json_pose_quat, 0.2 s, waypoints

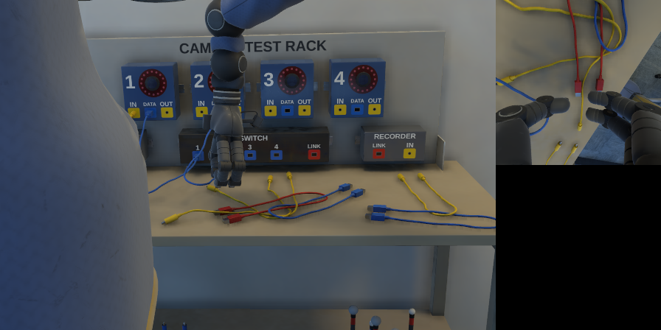R 708 -294 870, -13 9 -99, -97 -24 10, 26, tips 0 -25 158, 15 24 160, -15 23 160. Camera -501 -284 1294, 95 -5 -30, -6 -100 -3
{"arm": {"position": [0.708, -0.294, 0.870], "rotation": [0.003, 0.783, -0.617, -0.080], "gripper": 0.026, "thumb": [0.000, -0.025, 0.158], "index": [0.015, 0.024, 0.160], "middle": [-0.015, 0.023, 0.160]}}

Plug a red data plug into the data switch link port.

{"arm": {"position": [0.710, -0.298, 0.870], "rotation": [0.005, 0.783, -0.617, -0.077], "index": [0.015, 0.025, 0.160]}}
